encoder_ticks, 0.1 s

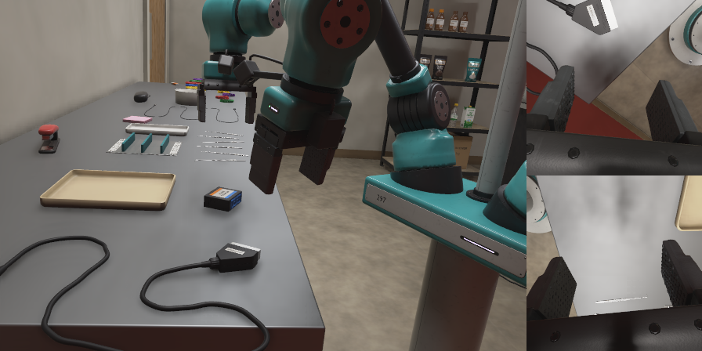R joints -14 30 104 -18 49 -48, 604 -172 1007, 3 11 -99, 97 -26 0, 84. L joints -10 38 89 -9 53 -66, 676 184 1001, 4 -22 -97, -99 -16 0, 71. Camera 953 607 1151, -47 -83 -29, -88 47 7
1884,2394,3233,1838,2602,1500,84,1933,2475,3056,1943,2657,1301,71

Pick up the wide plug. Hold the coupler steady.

1885,2420,3210,1862,2602,1388,84,1943,2504,3014,1975,2684,1173,71
